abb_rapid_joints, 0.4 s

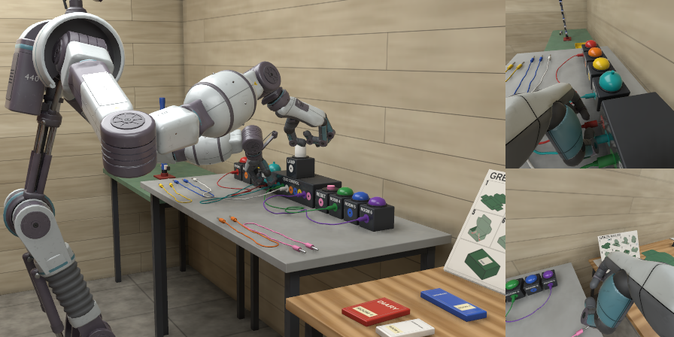R joints 0 67 20 125 48 -69 77, 585 -479 303, 30 36 -88, 76 -65 0, 10, tips 24 37 133, 26 80 135, 9 54 92. L joints 52 20 -38 77 2 -94 132, 841 239 36, 47 -14 -87, 8 -98 21, 10, tips 25 -38 133, 26 -80 135, 8 -55 85. Torso joints 539. Base. Camera -358 -1964 553, 45 88 -17, 89 -46 -1
T_ROB_R: MoveAbsJ [0.1,66.8,19.6,125.4,48.4,-69.1,77.4], vmax, fine, tool0;
T_ROB_R: g_MoveTo 10.2;
T_ROB_R: Set_thumb [24.1,36.6,133.1];
T_ROB_R: Set_index [25.9,80.1,135.1];
T_ROB_R: Set_middle [8.9,54.3,92.3];
T_ROB_L: MoveAbsJ [51.7,19.8,-38.1,76.7,1.8,-93.9,132.0], vmax, fine, tool0;
T_ROB_L: g_MoveTo 9.6;
T_ROB_L: Set_thumb [24.8,-37.8,132.8];
T_ROB_L: Set_index [25.8,-80.4,135.5];
T_ROB_L: Set_middle [8.4,-55.2,85.3];
Set_torso [538.9];
Set_base [0.0,0.0,0.0];

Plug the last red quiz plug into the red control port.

T_ROB_R: MoveAbsJ [0.0,66.8,19.6,125.5,48.4,-69.1,77.5], vmax, fine, tool0;
T_ROB_R: g_MoveTo 10.0;
T_ROB_R: Set_thumb [24.1,36.3,132.9];
T_ROB_R: Set_index [25.3,79.7,135.0];
T_ROB_R: Set_middle [8.9,54.3,92.4];
T_ROB_L: MoveAbsJ [50.2,21.3,-38.5,79.8,2.3,-95.0,133.0], vmax, fine, tool0;
T_ROB_L: g_MoveTo 10.1;
T_ROB_L: Set_thumb [24.0,-36.8,133.8];
T_ROB_L: Set_index [25.8,-79.4,135.5];
T_ROB_L: Set_middle [8.4,-54.0,92.3];
Set_base [0.1,-0.1,0.0];
